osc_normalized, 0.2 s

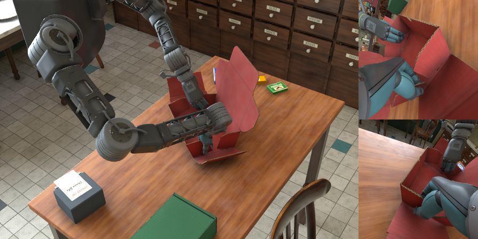R 465 -138 833, 2 -16 -99, -41 90 -15, 0, tips 15 38 123, 17 51 124, 2 50 125, -13 48 122. L 422 112 832, 36 33 -87, -38 91 19, 0, tips 14 -39 123, 19 -51 124, 4 -51 124, -12 -49 119. Base. Camera 597 -1230 1914, -15 75 -65, 99 16 -5

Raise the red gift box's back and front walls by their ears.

[0.023, 0.017, -0.049, -0.036, 0.072, -0.011, 1.00, 0.000, 0.000, 0.000, 0.000, 0.000, 0.000, 0.000, 0.000, 0.000, 0.003, -0.013, -0.008, -0.001, 0.002, -0.001, 0.000, -0.006, -0.002, 1.00, 0.000, 0.000, 0.000, 0.000, 0.000, 0.000, 0.000, 0.000, 0.000, 0.000, 0.000, 0.000, 0.000, 0.000, 0.000]
